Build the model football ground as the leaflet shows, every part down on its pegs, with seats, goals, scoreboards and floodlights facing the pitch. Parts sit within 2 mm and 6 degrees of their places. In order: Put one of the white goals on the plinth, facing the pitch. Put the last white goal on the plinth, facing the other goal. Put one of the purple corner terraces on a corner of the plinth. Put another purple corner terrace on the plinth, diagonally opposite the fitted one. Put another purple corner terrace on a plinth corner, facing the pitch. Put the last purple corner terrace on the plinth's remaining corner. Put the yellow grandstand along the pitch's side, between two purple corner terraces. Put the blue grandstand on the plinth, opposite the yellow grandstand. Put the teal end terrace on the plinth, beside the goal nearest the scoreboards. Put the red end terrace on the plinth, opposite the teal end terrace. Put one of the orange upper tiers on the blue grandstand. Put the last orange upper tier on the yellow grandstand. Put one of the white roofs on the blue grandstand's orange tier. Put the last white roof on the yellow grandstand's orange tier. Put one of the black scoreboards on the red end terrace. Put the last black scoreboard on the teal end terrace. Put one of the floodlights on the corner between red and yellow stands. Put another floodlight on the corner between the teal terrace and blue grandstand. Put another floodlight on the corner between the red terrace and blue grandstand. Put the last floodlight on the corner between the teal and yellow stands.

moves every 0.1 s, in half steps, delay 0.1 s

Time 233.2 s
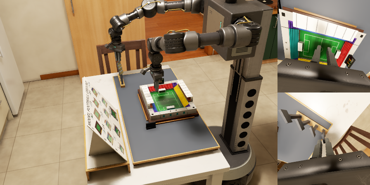C534 R450729698500600500416500555012e510639708 L514733604500600501478499598020e537636555

L475504373
L476510374
L476518381498498501500
L479532388
L478546393
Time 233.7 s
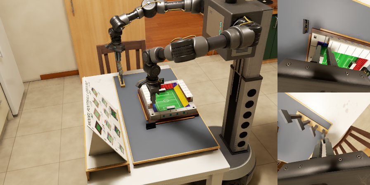C534 R450728698500600500416500555012e510639708 L508736573500600501476499597020e545636533

L482552408500498500500
L486550430
L492540456
L495530476
L496516491
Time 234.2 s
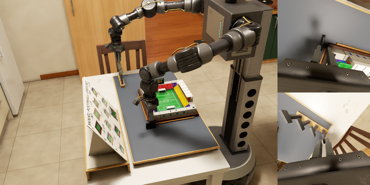C534 R450728698500600500416500555012e510639708 L504747552501600501475500597020e549644526

hold
L500500500
hold
hold
hold
hold
